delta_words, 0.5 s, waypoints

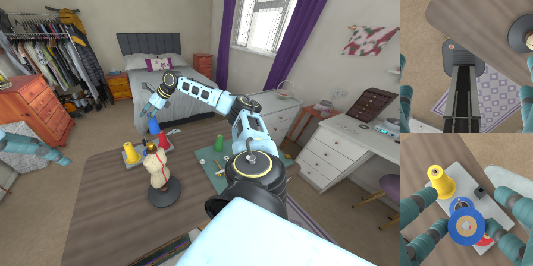R -248 343 563, -66 75 5, 9 1 100, 52, tips 19 -35 131, 19 34 131, -19 25 131, -19 -24 131. L -324 219 126, 0 100 0, 50 0 87, 112, tips 19 66 131, 19 -66 131, -19 -66 131, -19 66 131. Base. Head -60 39. Camera 624, 1 64 77, 100 -1 0

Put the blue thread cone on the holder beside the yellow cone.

R left 61 down 17 near 14 ccw 10 open 1t500500500i500500500m500483495r500516495 L right 0 tipaway 0 B500500500 E500500
